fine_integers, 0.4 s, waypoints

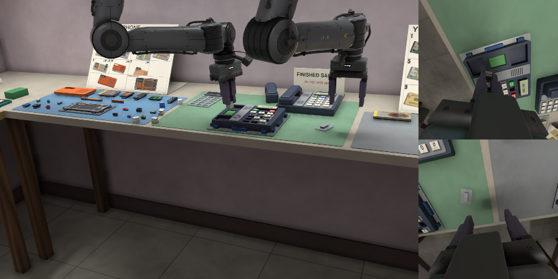R 272 -309 101, 0 0 -100, 0 -100 0, 71. L 259 52 80, 3 -6 -100, 89 -45 5, 13. Base. Camera -986 -480 494, 83 41 -38, 42 -91 -6
27198,-30943,10070,-31382,-74,-69,7102,25928,5184,7961,26152,16165,-73,1306,0,0,0

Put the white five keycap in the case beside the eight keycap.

27208,-30980,10079,-31376,-77,-69,7102,26825,-3738,6704,21655,21218,61,903,-4,6,0
